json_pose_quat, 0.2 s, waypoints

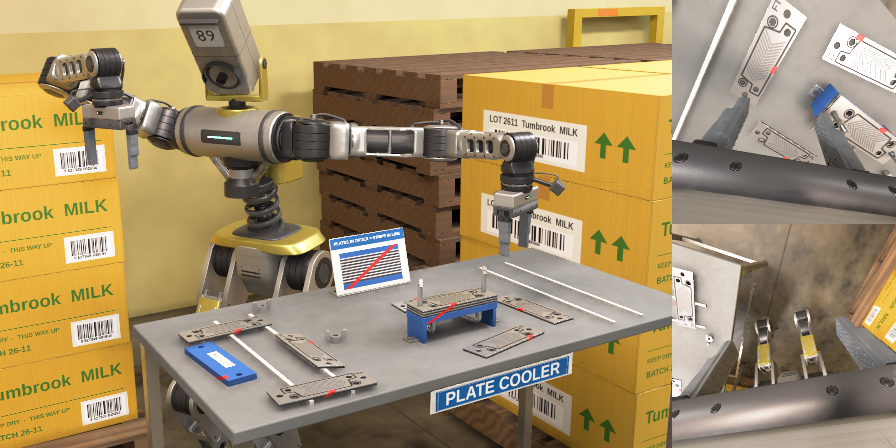R 397 -69 327, 0 0 -100, 0 -100 0, 110. L 40 710 150, 1 0 -100, 99 -13 1, 74. Base. Camera 1738 1299 658, -83 -50 -25, -51 86 -2
{"right": {"position": [0.397, -0.069, 0.327], "rotation": [0.001, -1.000, 0.001, 0.000], "gripper": 0.110}, "left": {"position": [0.040, 0.710, 0.150], "rotation": [0.004, 0.753, 0.658, 0.001], "gripper": 0.074}, "base": [0.000, 0.000, 0.000]}

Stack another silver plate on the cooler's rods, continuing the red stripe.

{"right": {"position": [0.398, -0.069, 0.328]}, "left": {"position": [0.007, 0.726, 0.112], "rotation": [-0.001, 0.831, 0.556, 0.000]}}
